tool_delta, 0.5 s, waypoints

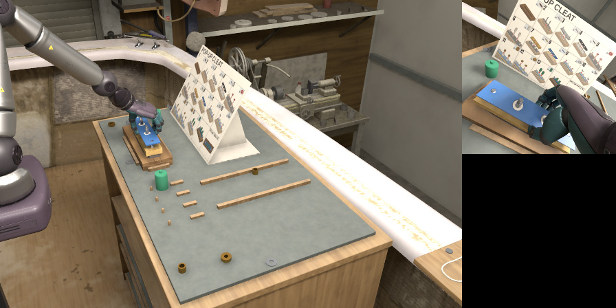R -287 699 1308, -5 99 14, 91 -1 41, 43, tips 16 18 124, 21 75 125, 5 76 125, -12 76 122, -27 73 109. Base. Camera 792, 0 52 85, 100 0 0

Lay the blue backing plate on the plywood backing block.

R499498500500500500485t502522495i500489498m499494499r500497499l501499500 B500500500
